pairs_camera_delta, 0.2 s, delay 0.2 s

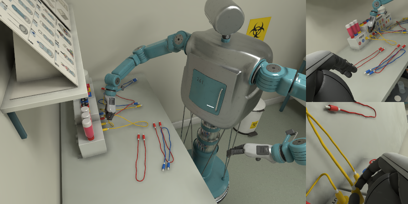R -272 85 1279, -48 65 59, 31 75 -58, 2, tips 18 34 106, 18 58 108, 7 45 62. L 363 215 879, -9 48 88, 98 20 -1, 96, tips 15 12 123, 21 -106 124, 4 -106 125. Base. Camera 978, 0 -77 -64

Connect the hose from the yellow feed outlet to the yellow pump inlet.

R: position x=-7 y=+0 z=-4 rotation rx=-0.5 ry=+0.6 rz=+2.7 grip=-2 thumb thumb_x=+1 thumb_y=+9 thumb_z=-4 index index_x=+2 index_y=-10 index_z=-6 middle middle_x=+0 middle_y=+0 middle_z=+0 | L: position x=+0 y=+0 z=+0
